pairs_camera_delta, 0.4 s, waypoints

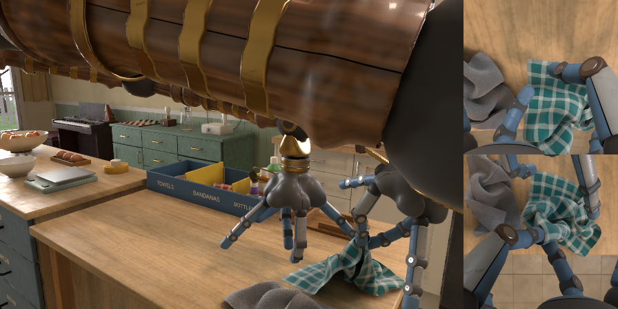R 251 160 631, -40 78 49, 92 30 27, 0, tips 0 -6 176, 146 0 158, 0 13 178, -146 0 158. L 132 207 738, 0 97 23, -7 -23 97, 34, tips 0 27 179, 146 0 157, 0 -27 179, -146 0 157. Base. Camera 437, 0 -97 -23

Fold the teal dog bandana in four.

R: position x=+0 y=+0 z=-1 rotation rx=-0.3 ry=+0.1 rz=-0.2 thumb thumb_x=+0 thumb_y=+7 thumb_z=-4 index index_x=+0 index_y=+0 index_z=+0 middle middle_x=+0 middle_y=-12 middle_z=-7 ring ring_x=+0 ring_y=+0 ring_z=+0 | L: position x=+1 y=+3 z=+0 rotation rx=+0.0 ry=-0.2 rz=-0.2 grip=+1 index index_x=+0 index_y=+0 index_z=+0 middle middle_x=+0 middle_y=+0 middle_z=+0 ring ring_x=+0 ring_y=+0 ring_z=+0 | base forward=+0 left=+0 turn_left=+0.0
